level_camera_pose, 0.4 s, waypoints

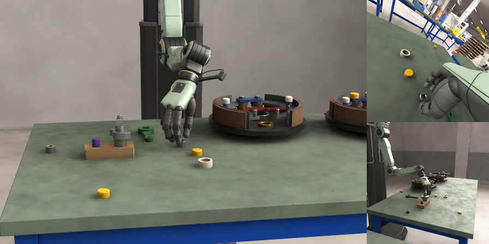R -6 491 1687, 0 100 1, -53 0 -85, 41, tips 19 26 148, 31 86 150, 8 87 150, -13 48 80. Base. Camera 1349, 0 26 97, 100 0 0
R499623672500600501447500415041t500500500i500500500m500500500r500500500 B500500500

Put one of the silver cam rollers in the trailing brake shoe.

R498627672500600500448500415042i500499500m500501500r500500499
